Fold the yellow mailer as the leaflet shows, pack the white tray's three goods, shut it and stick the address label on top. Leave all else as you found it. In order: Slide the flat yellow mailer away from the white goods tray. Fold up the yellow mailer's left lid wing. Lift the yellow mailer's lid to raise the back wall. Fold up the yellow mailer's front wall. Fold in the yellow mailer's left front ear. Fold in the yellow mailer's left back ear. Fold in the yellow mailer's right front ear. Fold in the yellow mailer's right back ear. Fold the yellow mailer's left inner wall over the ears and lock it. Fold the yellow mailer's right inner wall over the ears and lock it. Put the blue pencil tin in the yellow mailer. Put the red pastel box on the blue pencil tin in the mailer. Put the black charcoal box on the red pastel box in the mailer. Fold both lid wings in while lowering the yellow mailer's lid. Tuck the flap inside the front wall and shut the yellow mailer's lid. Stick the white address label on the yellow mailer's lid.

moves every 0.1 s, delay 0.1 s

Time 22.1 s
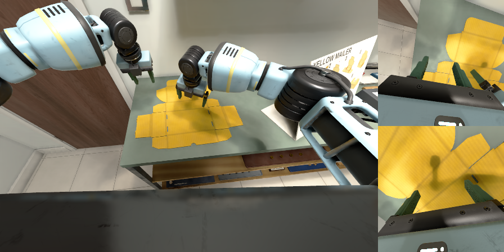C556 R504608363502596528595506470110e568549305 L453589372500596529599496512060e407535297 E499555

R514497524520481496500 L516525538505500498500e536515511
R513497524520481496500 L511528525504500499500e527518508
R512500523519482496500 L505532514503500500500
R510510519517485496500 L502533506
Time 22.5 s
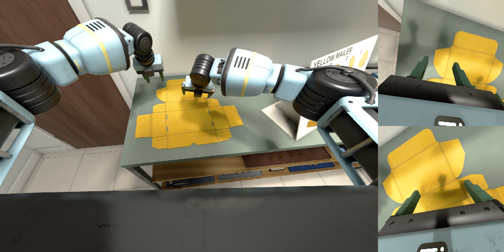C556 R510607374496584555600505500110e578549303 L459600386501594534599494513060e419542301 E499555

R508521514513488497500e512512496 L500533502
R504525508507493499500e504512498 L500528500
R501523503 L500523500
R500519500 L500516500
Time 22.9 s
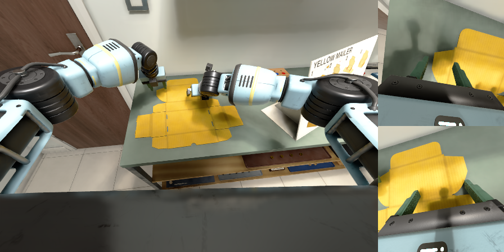C556 R513615379489574566599500516110e581554302 L459613386502594535599494512060e421549301 E499555

R500514500 L500511500
R500515500 L500507501
hold
L500503502
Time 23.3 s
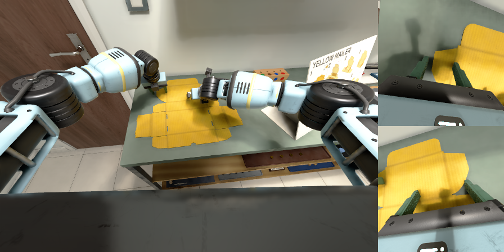C556 R513617380489573568599500515110e581556303 L459617387502593536599494512060e422551301 E499555

hold
hold
R500517500 L504503503
R500519500 L508502504
L512502505
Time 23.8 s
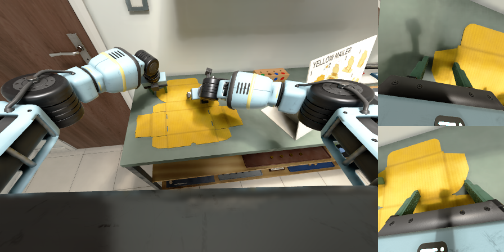C556 R513616380489572568599500515110e581556303 L460617387501593536599494513060e424551302 E499555

L511502505
L506502504
hold
L505502503
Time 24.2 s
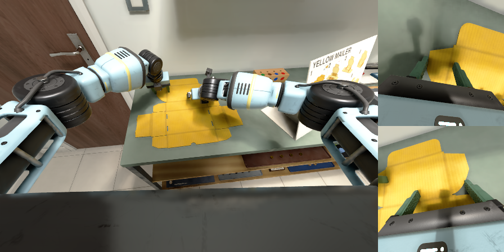C556 R513616380490572568599500515110e581556303 L462617388501594535599495513061e427552302 E499555

hold
hold
L506499503500500500500
L508495504500500501500
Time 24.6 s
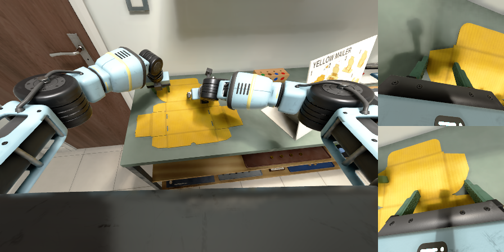C556 R513616380490572568599500515110e581556303 L462617388500594535599495513061e427552302 E499555

L509490504499499503500
L510487503499498505500
L512487503499497507500
L513490504498497507500
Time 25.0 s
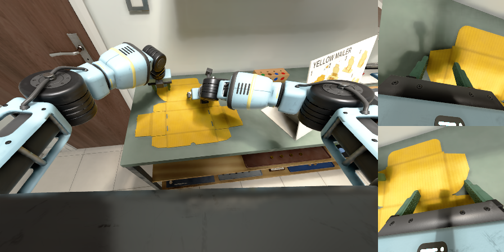C556 R513616380490572568599500515109e581556303 L463612389492593535599503516061e435549303 E499555

R500519499497500500500 L511495503
L507501502
L498508500501503494500
L491512499501504489500e459500499
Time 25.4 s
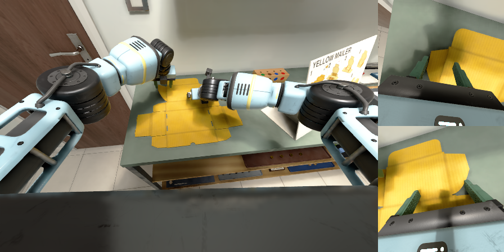C556 R513616380490572569599500515109e581556303 L465610389486593533598508518062e436548303 E499555

L491516499501504488500e463503498
L493517500501503491500
L496512501
L499505502500500498500
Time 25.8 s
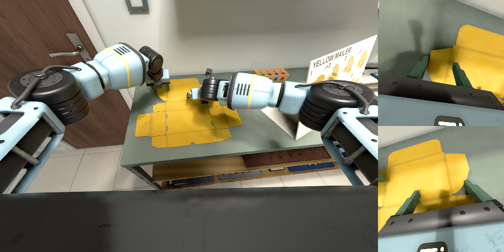C556 R513616380490572569599500515109e581556303 L461616388501594535599494513060e425550302 E499555

L504502503
L507501503
L509496503499500501500
L510491504
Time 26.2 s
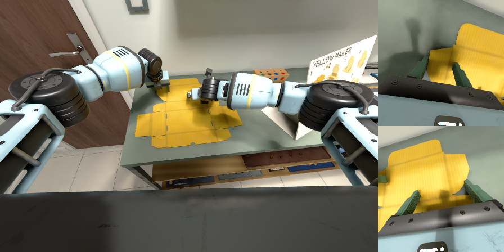C556 R513616380490572569599500515109e581556303 L463615388501593535599494513061e427550302 E499555

L512488503501502495500
L513488503502505489500
L515492502502505487500
L517497503501505489500
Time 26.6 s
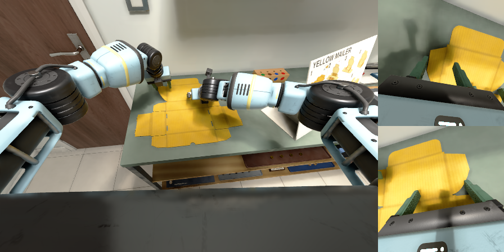C556 R513616380490572569599500515109e581556303 L466609389510592537598485510061e423549302 E499555

L514501503500503493500
hold
hold
hold
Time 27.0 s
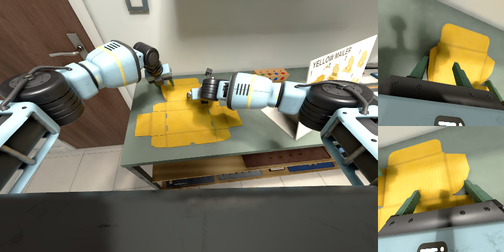C556 R513616380490572569599500515109e581556303 L470608389518591537597478507060e423550302 E499555

L500504503499500503460
L499506504499499506460
L499505505499499507460
L499506505499498508460
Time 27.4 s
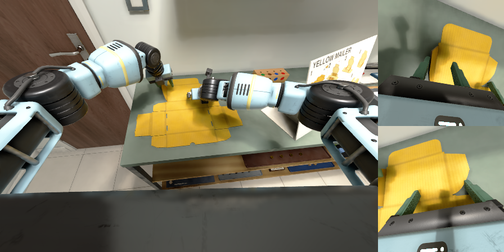C556 R513616380490572569599500515109e581556303 L469609389513592537598483508038e427550302 E499555

L499506506499498508470
L499505506498498507500
L500505506498498507500
R499519499 L501506505499498507500
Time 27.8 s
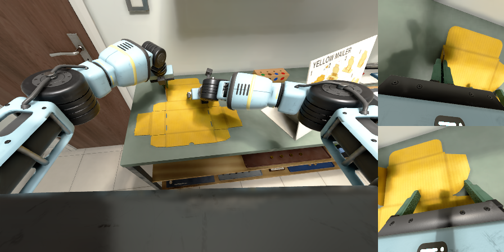C556 R513616380490572569599500514109e581556303 L468610391501594535599495511002e437549303 E499555

hold
L499506505500499501500
hold
hold
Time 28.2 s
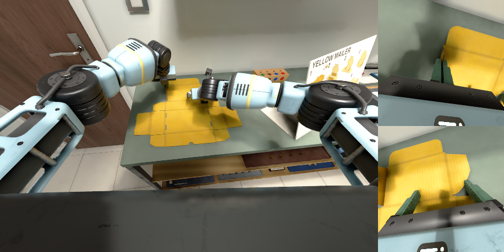C556 R513616380490572569599500514109e580556303 L469610391496594535599500512002e439550303 E499555

R500502494
R501487486e511486499
R502483470498499500500e519485497
R504489455501500500500e524492494 L499506500
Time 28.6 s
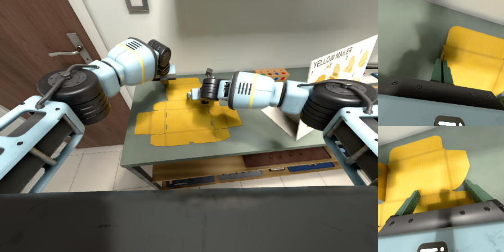C556 R513613375490573567599500515110e585552301 L469610391496594535599500512002e440549302 E499555

R505499446501501500500e523501492
R506499447501501500500e520502492
R506500446501501500500e516503493
R505502448501501500500e512506494
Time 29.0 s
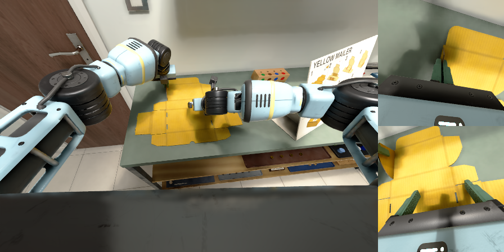C556 R515611352490572569599500514110e594553298 L469610391496594535599499512002e440549302 E499555

R504508456501501500500e507510495
R503516468501501500500e502513497
R502520483
R500518495
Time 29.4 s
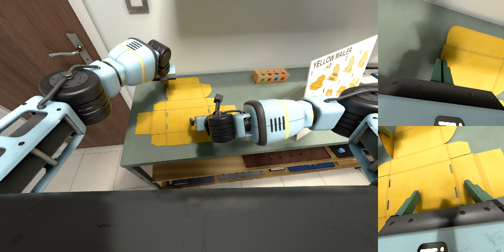C556 R517615335491570570599500513110e596557297 L469610391496594535599499512002e440549302 E499555

R500515499
hold
hold
R502516499 L500496497
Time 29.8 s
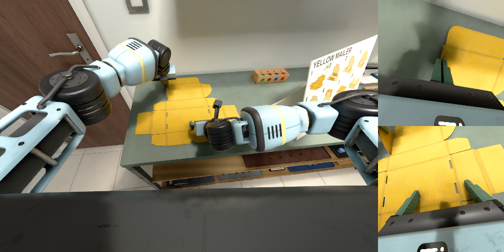C556 R516616336492568573599498513110e595558297 L469610391497594535599499512002e440549302 E499555

R501519499 L500484492
L502470486e474475501
L504464479e473470499
L506462473
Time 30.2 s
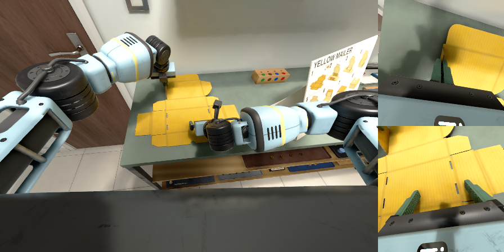C556 R516616336491567573599499513110e595559297 L469602388495593537599500513003e429541302 E499555

L506465469
L507468464499500499500
L508472461502500500500
L508478459504501500500e473477490
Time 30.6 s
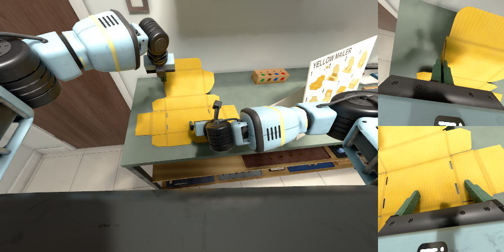C556 R516616336491567574599499513110e595559297 L470589374495592539599500513003e416531299 E499555

L508484458506501500500
L508490456507500500500
R503520498 L509496455507500501500
L509502455508501500500
